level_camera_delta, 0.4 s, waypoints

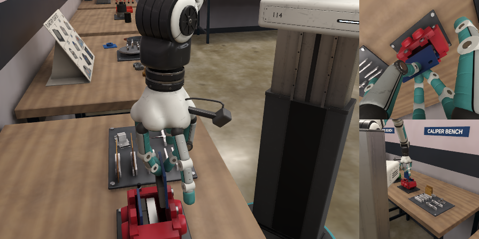R -35 330 474, -6 100 -1, -98 -6 -18, 1, tips 0 -7 145, 89 -29 145, 6 8 148, -6 8 147, -89 -29 145. Base. Camera 499, -1 45 89, 100 1 0

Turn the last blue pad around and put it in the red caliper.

R500530500500499500508t501522483i500500500m489485489r514479482l499499500 B500500500
